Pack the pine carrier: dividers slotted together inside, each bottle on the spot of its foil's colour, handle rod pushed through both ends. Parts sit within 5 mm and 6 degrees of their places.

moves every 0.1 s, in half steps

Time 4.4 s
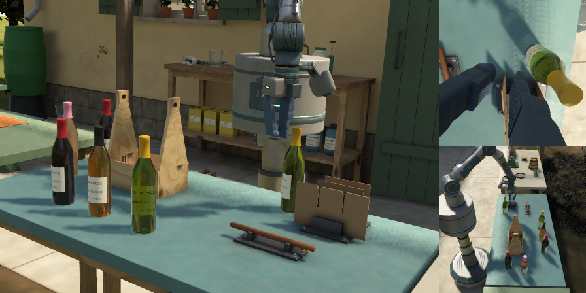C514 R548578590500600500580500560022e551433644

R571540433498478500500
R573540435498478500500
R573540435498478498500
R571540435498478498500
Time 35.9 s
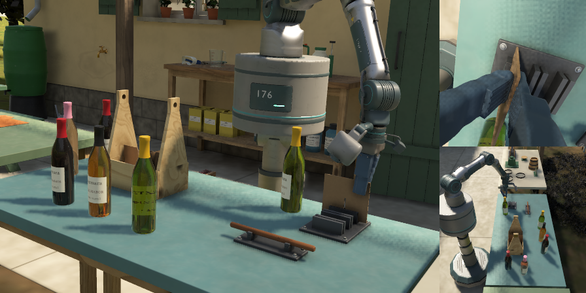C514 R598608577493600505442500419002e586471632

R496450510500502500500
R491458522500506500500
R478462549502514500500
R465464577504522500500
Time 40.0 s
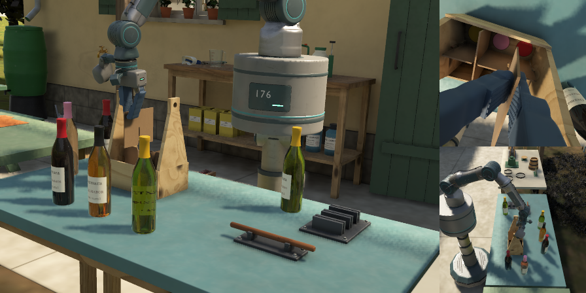C514 R437581642505600508419499558001e485444674

hold
R504498500
R506498500
hold
R504496500
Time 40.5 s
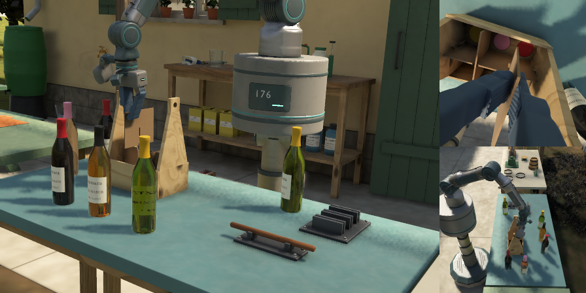C514 R438581642505600508418499558001e485444674

hold
hold
R502508500
R502522500
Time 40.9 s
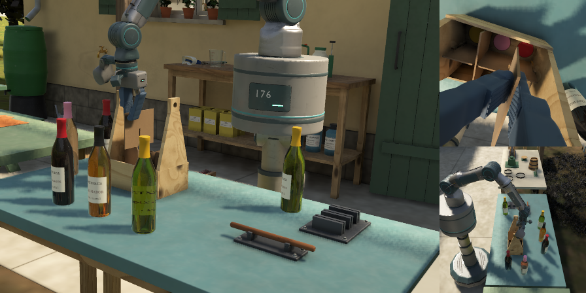C514 R438582642505600508418499558001e485445674

R502532500
R502536500
R502536502
R504532502
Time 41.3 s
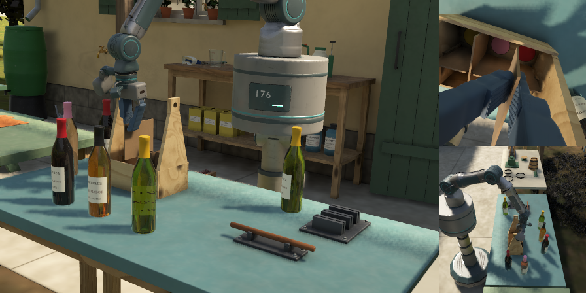C514 R438591642505600508418499558001e483451672

R502518502
hold
hold
R504500502
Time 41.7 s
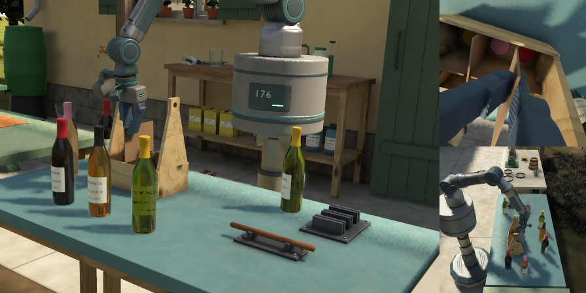C514 R438592642505599508419499558001e482453671

hold
R502496500
R500492498
hold
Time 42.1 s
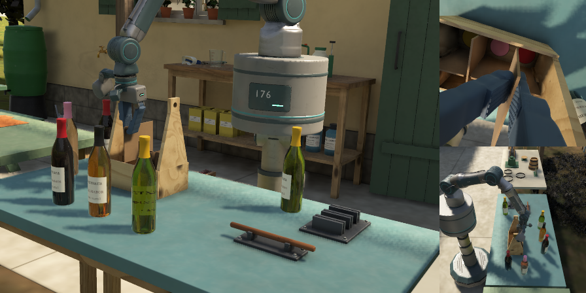C514 R437592641505600508418499558001e482452671

R502498500
R502502500
R502504502
hold
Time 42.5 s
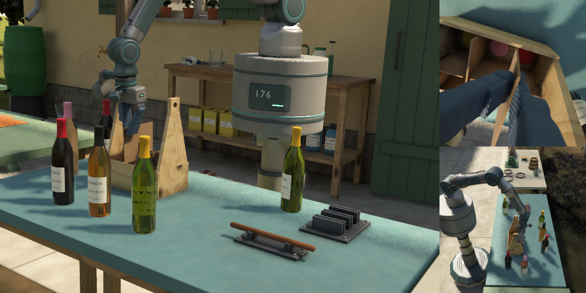C514 R437593641505600508418499558001e482453671

hold
hold
R504510500
R504528500
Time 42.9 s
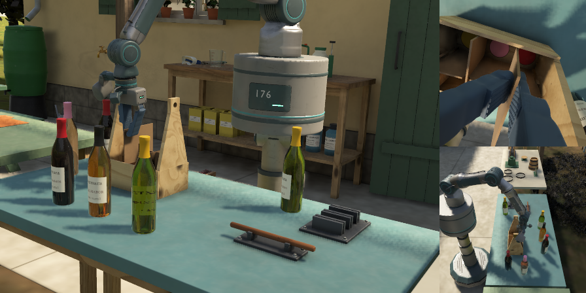C514 R438595641505600508418499558001e482454671

R502548502
R502556502
R504556502
R504548502
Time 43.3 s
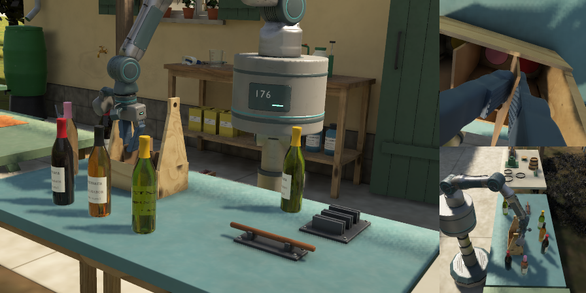C514 R437606641505600508418500558001e479464669

R504532502
R502518502
hold
R502500500
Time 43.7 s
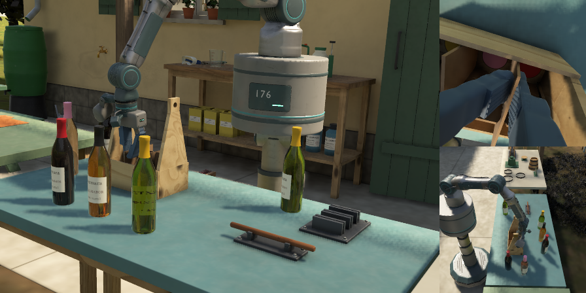C514 R438611641505600508418499558002e478468669

R502500500
hold
R502498500
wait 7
R502496502500500500510
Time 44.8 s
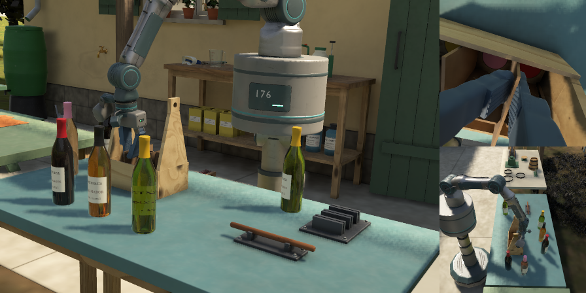C514 R438611641505600508418499558001e478468669

R502496502500500500508
hold
hold
hold
